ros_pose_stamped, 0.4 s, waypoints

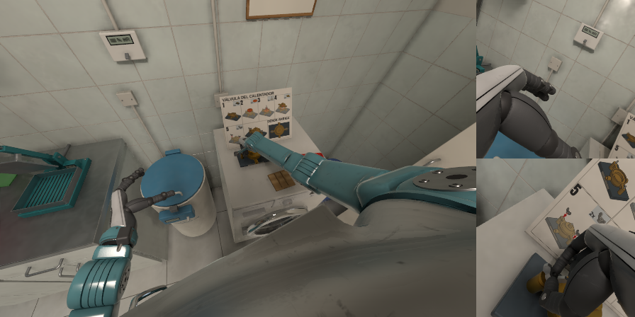R 584 -309 58, 4 -1 -100, 98 -19 4, 2, tips 18 33 106, 18 57 109, 6 45 63. L 388 79 334, 54 -77 -33, -84 -54 -12, 96, tips 15 12 123, 21 -106 124, 4 -106 125. Base. Camera 87 -33 725, 56 -27 -78, -44 -90 0
right_pose: {position: {x: 0.5838, y: -0.3086, z: 0.0576}, orientation: {x: 0.770, y: 0.637, z: 0.012, w: 0.014}}
right_gripper: {position: 0.0024}
right_thumb: {thumb_x: 0.0179, thumb_y: 0.0334, thumb_z: 0.1065}
right_index: {index_x: 0.0183, index_y: 0.0569, index_z: 0.1087}
right_middle: {middle_x: 0.0063, middle_y: 0.0447, middle_z: 0.0628}
left_pose: {position: {x: 0.3883, y: 0.0792, z: 0.3341}, orientation: {x: 0.698, y: -0.420, z: 0.530, w: 0.234}}
left_gripper: {position: 0.0960}
left_thumb: {thumb_x: 0.0151, thumb_y: 0.0119, thumb_z: 0.1231}
left_index: {index_x: 0.0212, index_y: -0.1056, index_z: 0.1243}
left_middle: {middle_x: 0.0041, middle_y: -0.1062, middle_z: 0.1253}
base: {forward: 0.0000, left: 0.0000, turn_left: 0.000}

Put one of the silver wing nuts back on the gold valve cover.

right_pose: {position: {x: 0.5828, y: -0.3077, z: 0.0560}, orientation: {x: 0.770, y: 0.638, z: 0.012, w: 0.014}}
right_gripper: {position: 0.0046}
right_thumb: {thumb_x: 0.0176, thumb_y: 0.0314, thumb_z: 0.1064}
right_index: {index_x: 0.0183, index_y: 0.0582, index_z: 0.1087}
left_pose: {position: {x: 0.3881, y: 0.0792, z: 0.3342}, orientation: {x: 0.698, y: -0.420, z: 0.530, w: 0.234}}
base: {forward: -0.0003, left: -0.0001, turn_left: 0.000}
